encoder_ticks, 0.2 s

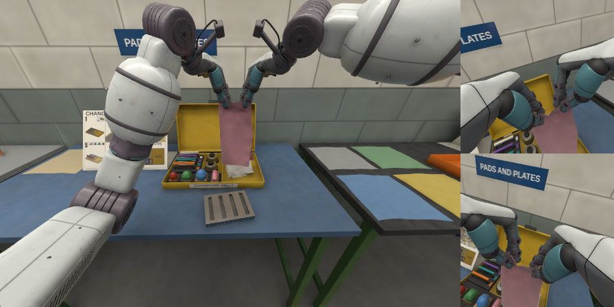R joints 151 44 -95 102 80 -56 67, 819 -53 1201, 16 37 -92, 98 7 20, 0, tips 21 49 154, 32 63 155, 6 63 153. L joints 103 14 -24 102 40 -103 45, 818 18 1199, 16 -37 -92, -98 6 -20, 0, tips 21 -46 154, 32 -62 155, 6 -60 153. Torso joints 324. Base. Camera 258 -1 1300, 88 0 -48, 0 -100 0
3764,2548,964,3210,2959,1409,2813,0,21,49,154,32,63,155,6,63,153,3223,2210,1774,3209,2502,872,2558,0,21,-46,154,32,-62,155,6,-60,153,324,0,0,2048

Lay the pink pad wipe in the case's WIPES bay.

3764,2547,963,3209,2959,1408,2813,0,25,79,141,29,43,147,7,56,150,3223,2211,1775,3208,2503,872,2557,0,25,-77,141,29,-42,146,7,-54,150,324,2,-13,2048
